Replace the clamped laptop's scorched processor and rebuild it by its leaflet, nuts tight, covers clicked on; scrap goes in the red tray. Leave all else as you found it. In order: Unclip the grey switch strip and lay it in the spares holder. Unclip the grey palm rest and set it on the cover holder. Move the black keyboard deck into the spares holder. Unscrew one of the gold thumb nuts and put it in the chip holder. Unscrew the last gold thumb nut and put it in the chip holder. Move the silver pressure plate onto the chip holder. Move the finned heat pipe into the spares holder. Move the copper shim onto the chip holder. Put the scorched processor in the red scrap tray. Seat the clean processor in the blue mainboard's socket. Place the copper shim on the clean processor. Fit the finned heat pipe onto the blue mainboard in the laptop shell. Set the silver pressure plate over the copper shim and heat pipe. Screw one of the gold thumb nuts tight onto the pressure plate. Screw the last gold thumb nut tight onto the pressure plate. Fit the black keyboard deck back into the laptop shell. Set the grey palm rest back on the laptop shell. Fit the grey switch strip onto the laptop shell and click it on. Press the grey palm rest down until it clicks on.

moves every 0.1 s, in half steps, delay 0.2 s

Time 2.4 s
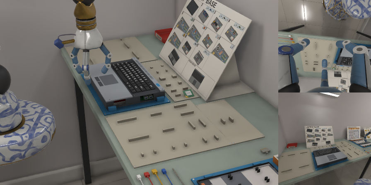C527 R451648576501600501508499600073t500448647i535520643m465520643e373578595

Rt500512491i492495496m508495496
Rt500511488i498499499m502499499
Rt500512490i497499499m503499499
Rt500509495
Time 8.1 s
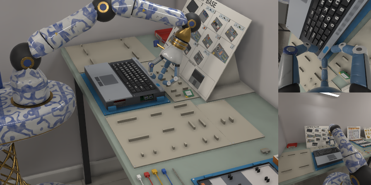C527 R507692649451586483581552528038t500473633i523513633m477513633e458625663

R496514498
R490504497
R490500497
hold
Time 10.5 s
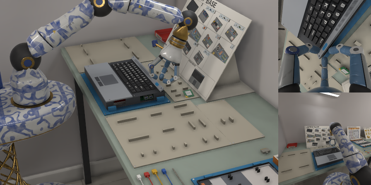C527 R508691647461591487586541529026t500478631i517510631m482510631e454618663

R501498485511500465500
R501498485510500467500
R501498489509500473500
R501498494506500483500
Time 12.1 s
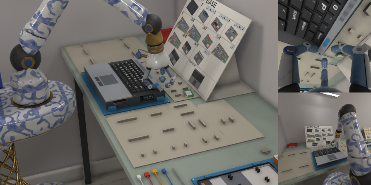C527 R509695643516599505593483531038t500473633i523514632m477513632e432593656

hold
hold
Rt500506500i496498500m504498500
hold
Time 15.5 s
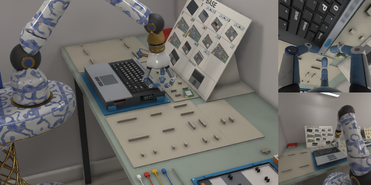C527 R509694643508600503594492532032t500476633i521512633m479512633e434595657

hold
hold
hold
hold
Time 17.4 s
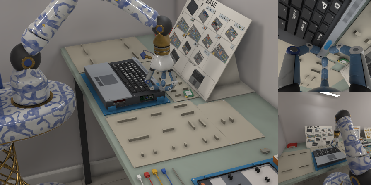C527 R510698643500600500595500532026t500479633i518510633m481511633e439600659

Rt500502498
Ri496497498m503498498
Rt500503499
hold
Ri498498499
hold
R500498500
R500494500498500499500
R500486500495500497500
R497480501493500496500
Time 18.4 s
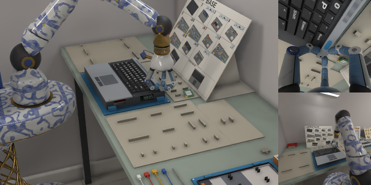C527 R510698643500600500595500532023t500479632i515510632m483510632e439600659

R490480497495504497500
R477488493496508500500
R467494490497512501500
R462498490500514500500
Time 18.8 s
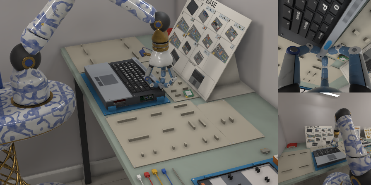C527 R509694642502600496595500531023t500479632i515510632m484510631e437598660

R462500490500514500500
R464500491499514502500
R472504493502512501500
R485510495505506503500e500500500
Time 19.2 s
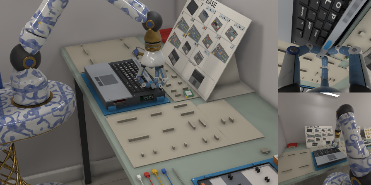C527 R502694640502600495597500523023t500479632i515510632m484510631e431594660

R495514497505502503500
R500514500506500501500
R499510497
hold
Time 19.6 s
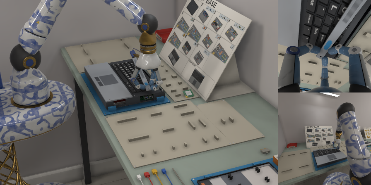C527 R497696639500600498599500516023t500479632i515510632m484510631e430593660

hold
hold
hold
Rt500501499i500499499m500499500
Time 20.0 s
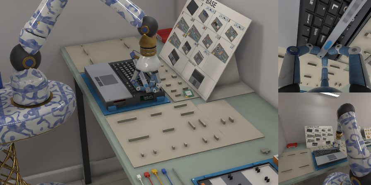C527 R497697639500600500599500516023t500479632i515510632m484510631e431594659

Rt500499500i503501501m497501501
Rt500497500i505502501m496502501
Ri505502501m496502501
Rt500498500
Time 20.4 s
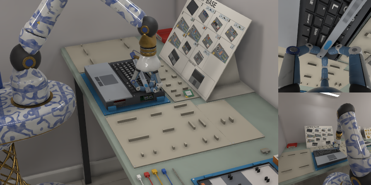C527 R497697639500600500599500516024t500478633i516510632m483510632e431594659

hold
Ri502501500
R499498502
R501486503
R499474506i499500500
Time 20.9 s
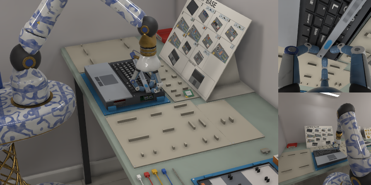C527 R497697639500600500599500516032t500476633i521512632m480512633e431593659

R495476531
R489484562
R486490580
R485494589
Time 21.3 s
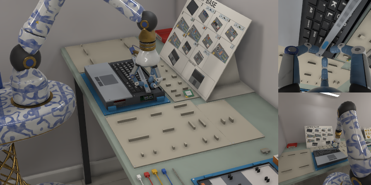C527 R496693644500600500599500516032t500476633i521512632m479512633e428592660

R486496591
R486498589
R487498579
R487498565
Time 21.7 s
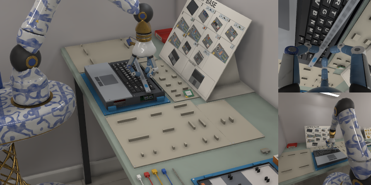C527 R493692663500600499599500516032t500476633i520512632m479512633e423591665

R492496547
R495498531
R496500516
hold
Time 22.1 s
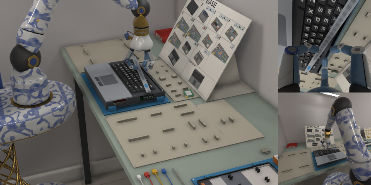C527 R491691676500600499599500517032t500476633i520512632m479512633e421591669

hold
hold
hold
R499514497
R497530496500502500500
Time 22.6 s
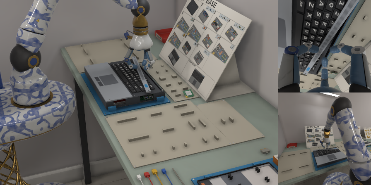C527 R491691677500600500599500517032t500476633i520512632m479512633e420591670

R498530499
R500520500
hold
R500502500
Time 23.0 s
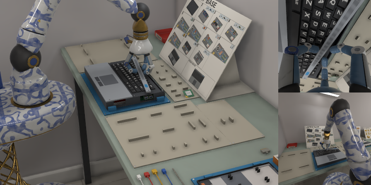C527 R491696677500600500599500516032t500476633i520512632m479512633e422592671

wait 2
Rt500505500i496497500m504497500
hold
Rt500505500i496497500m504497500
Rt500499499i499499499m501499499
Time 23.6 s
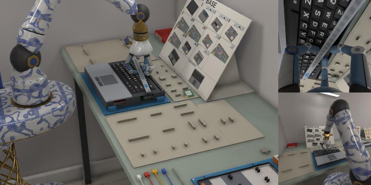C527 R491697677500600500599500516030t500477633i520512632m480512633e423592671

Rt500501498i497498497m503498497
hold
Rt500503499i497498499m503498499
hold
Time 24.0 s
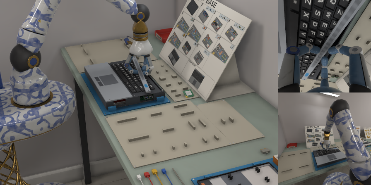C527 R491697677500600500599500516024t500479632i517510632m483510632e423592671

hold
Rt500503499m502498499
hold
R500496500
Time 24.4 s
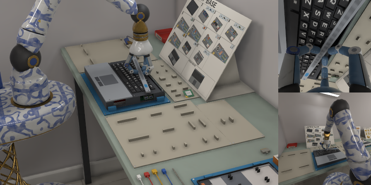C527 R491697677500600500599500516022t500479632i515509631m485509632e423592671

R500486500
R499474488e488492496
R496464467500498500500
R496466442
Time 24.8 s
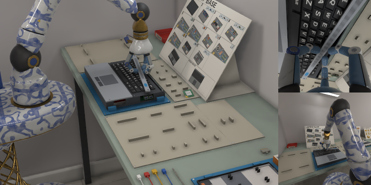C527 R491695676500600500599500516021t500479632i515510632m485509632e422592671

R494482414500496500500
R491494402500494500500
R491500397
R491500397499496502500
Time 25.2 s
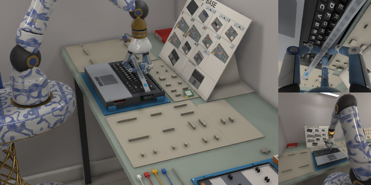C527 R489690662500600500598500518021t500479632i515510632m485509632e419589665

R491498397499494502500
R489498396
R489500396498496499500t500504498i499497499m501497499
R491500397498494499500
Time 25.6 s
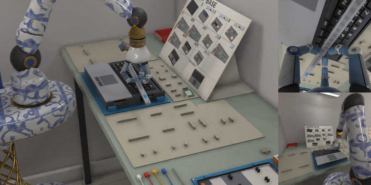C527 R487690640500600501598500522021t500479632i515510632m485509632e420587657

R491500397499494502500e519506476
R491500397499496502500
R490500399500496500500
R489500396498494499500
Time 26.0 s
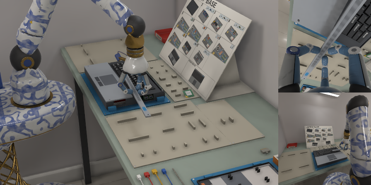C527 R485690618500600501597500526021t500480632i515509632m485509632e423587650

R489500396
R490500399500496500500
R490502399500494500500
R491516411
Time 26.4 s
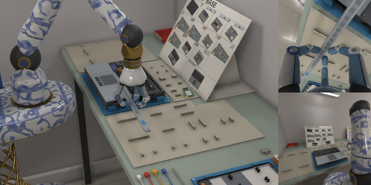C527 R483690598500600500596500529021t500480632i515509632m485509632e428590642

R493536434498498499500
R496546460498498499500
R499540484e522518491
R499524497t500503499m500497500
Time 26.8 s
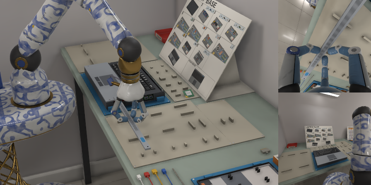C527 R481695578500600500595500532021t500480632i515509632m485509632e434595633

R499510502
hold
hold
hold
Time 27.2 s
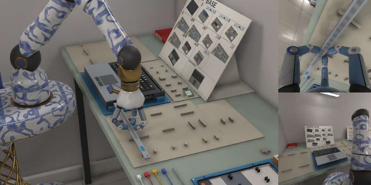C527 R481699577500600500595500532021t500479633i514509632m485509632e437597631

hold
R502512501
R506524501
R504526500
R503522499
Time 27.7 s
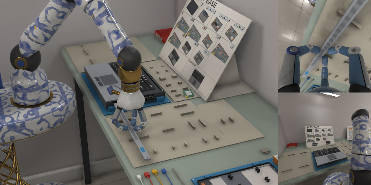C527 R482700577500600500595500532021t500479633i514509632m485509632e438597631

R500512500
hold
hold
Rt500502499i500498499m500499499
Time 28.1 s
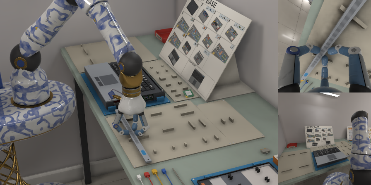C527 R482705577500600500595500532021t500479633i514510631m485509632e440599630

Rt500500501i499500500m501500500
Rt500499500i501500500m499500500
Rt500498500i502501500m498501500
Rt500497499i503501500m497501500
Rt500497500i503502500m497502500
Rt500492500i508504500m491505500
Rt500489503i513507504m487507504
Rt500488508i516508511m484509510
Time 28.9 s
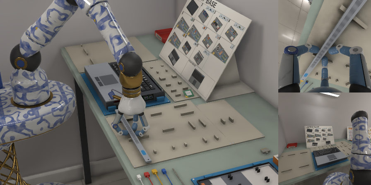C527 R482705577500600500595500532028t500475632i517511631m482511632e440599630

Rt500485513i516508514m487507512
Rt500484510i516509510m476513514
Rt500482506i516509505m470517511
Rt500488501m461522507
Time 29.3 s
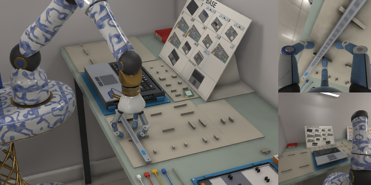C527 R482704578501600499595500532059t500458644i536521644m475515638e439599630

Ri507504500m457525504
Rt500497499m455526501
Rm453527499
R508508493m451529497
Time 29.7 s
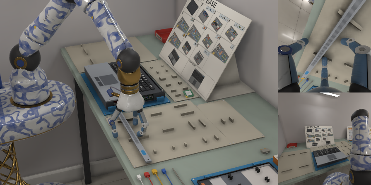C527 R481703578501600499595499532081t500443646i549529647m473516643e438598631

R509492491m448530495
R509470491m448529492
R502448496m484508495
R495436515503504504500m517490504
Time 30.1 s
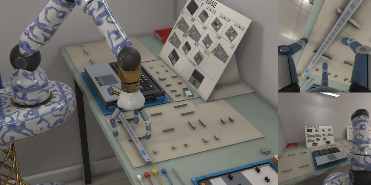C527 R482701578501600499595499532112t500442646i550529647m434538645e438597632

R488450537508510506500m524486507
R486468554510516507500m519489504
R482482563512518508500
R479490568513518509500
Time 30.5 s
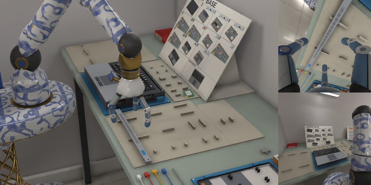C527 R481690583498600503596501527105t500442646i550529647m443533646e433594634

R479494568513520509500
R481496569512520508500e486490524
R481496569512518508500
R479496568513518509500
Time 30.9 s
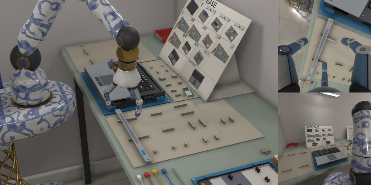C527 R476688597494599512599505513100t500442646i550529647m449529646e428590638

R478494567513518509500
R479494568513518509500
R481496569512518508500
R480496566512520508500
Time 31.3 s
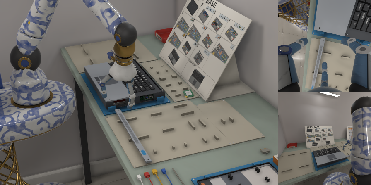C527 R472687612490597522599510501100t500442646i550529647m449529646e424587642

R480496566513518509500
R482496558513516506500
R487496543509512504500
R492498525505508503500
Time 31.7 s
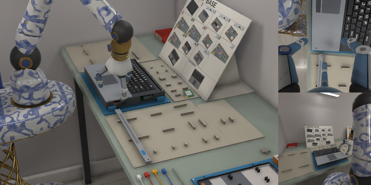C527 R468686627488594532598517488100t500442646i550529647m449529646e418585644

R497500510
hold
R500498500
hold
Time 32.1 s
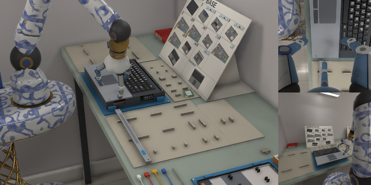C527 R466686632488593535597518484100t500442646i550529647m449529646e416584645

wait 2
R502514501
R501530503
R501536503
R500534504
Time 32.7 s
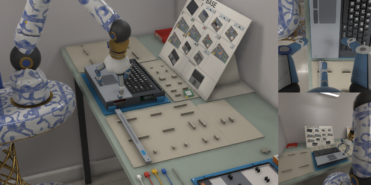C527 R466686632488593535597518484100t500442646i550529647m449529646e416584645

R498522513
R495510518
R494500517
R495500515
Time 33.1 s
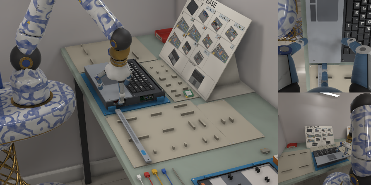C527 R466693634488593535597519484100t500442646i550529647m449529646e420586646

R497500510
Rm503498501
hold
Rm505497501
